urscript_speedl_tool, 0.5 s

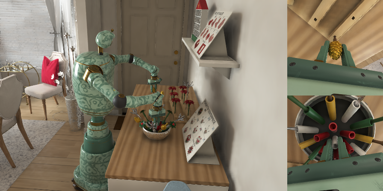R 110 785 1500, 0 100 0, -92 0 -39, 15. L 112 751 2140, 0 100 0, -88 0 -48, 31. Base. Camera 1691, 1 35 94, 100 -2 0

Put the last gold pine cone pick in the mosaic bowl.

speedl(in_tool([0.000, 0.000, 0.000, 0.00, 0.00, 0.00]), a=5) # right
rq_move(255) # right
speedl(in_tool([0.005, 0.004, -0.134, 0.01, 0.02, 0.02]), a=5) # left
rq_move(190) # left
set_base([0.000, 0.000, 0.000])
